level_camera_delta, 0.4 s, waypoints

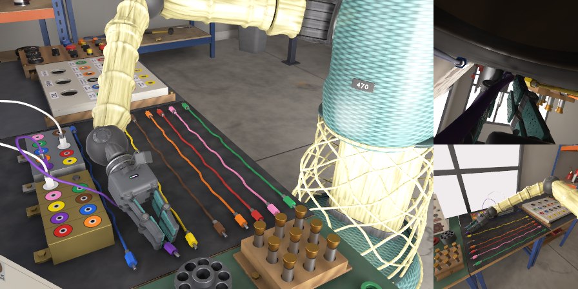R -98 501 528, 57 37 -73, 79 0 62, 19. Base. Camera 531, 0 51 86, 100 0 0

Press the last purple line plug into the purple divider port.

R500502500500500500481 B500500500
